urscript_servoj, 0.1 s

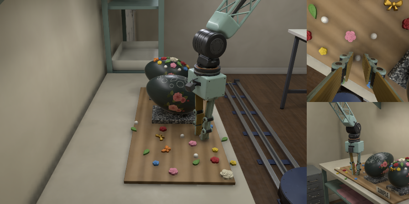R joints -25 50 90 0 40 -2, 816 361 897, 0 0 -100, 46 -89 0, 27. Torso joints 149. Base. Camera 965 1257 1446, 4 -90 -43, -100 -4 -1
servoj([-0.4305, 0.8674, 1.5662, -0.0016, 0.7059, -0.0426])
rq_move(216)
set_torso([0.149])
set_base([0.000, 0.000, 0.0000])

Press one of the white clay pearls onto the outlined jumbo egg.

servoj([-0.4305, 0.8562, 1.5665, -0.0016, 0.7162, -0.0424])
set_base([0.000, 0.000, -0.0002])
